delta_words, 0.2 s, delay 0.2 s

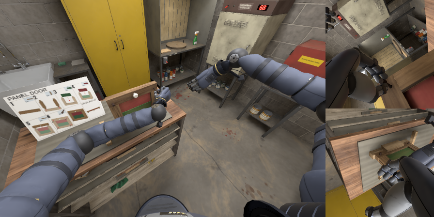R 197 345 545, -24 51 83, -59 60 -54, 69, tips 15 5 125, 21 89 125, 4 88 125, -13 89 122, -27 91 109. L -30 398 520, -51 17 84, -86 -8 -50, 6, tips 15 -35 124, 24 -54 125, 7 -56 125, -10 -43 56, -22 -42 51. Base. Head -5 46. Camera 671, 0 72 70, 100 0 0

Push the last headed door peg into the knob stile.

R right 0 close 1t500500500i500500500m500500500r500500500l500501500 L left 2 down 3 away 2 tipaway 2 tipleft 2 close 6t500493498i499503499m499505498r500500499l501501501 B500500500 E500500
